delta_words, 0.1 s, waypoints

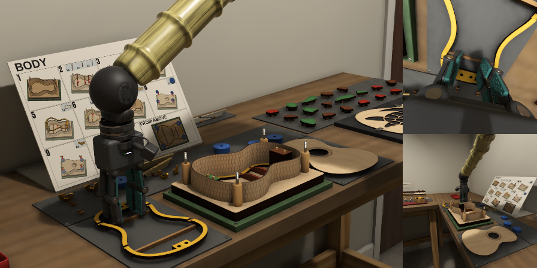R -167 526 1103, 0 100 0, -75 0 -66, 41. Base. Camera 1437, -1 33 94, 100 4 0

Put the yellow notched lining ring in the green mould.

R up 15 tipaway 0 close 10 B500500500
